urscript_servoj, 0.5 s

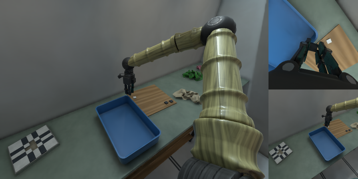R joints 134 49 25 101 -65 -60 5, 733 -429 153, 1 0 -100, 41 -91 1, 25. Torso joints 663. Base. Camera 122 -51 706, 66 -46 -60, -57 -82 0
servoj([2.3398, 0.8544, 0.4441, 1.7628, -1.1399, -1.0420, 0.0907])
rq_move(197)
set_torso([0.663])
set_base([0.000, 0.000, 0.0000])

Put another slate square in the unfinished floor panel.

servoj([2.2792, 0.6798, 0.5337, 1.8091, -1.0951, -0.9779, 0.3046])
rq_move(210)
set_base([0.000, 0.000, 0.0001])
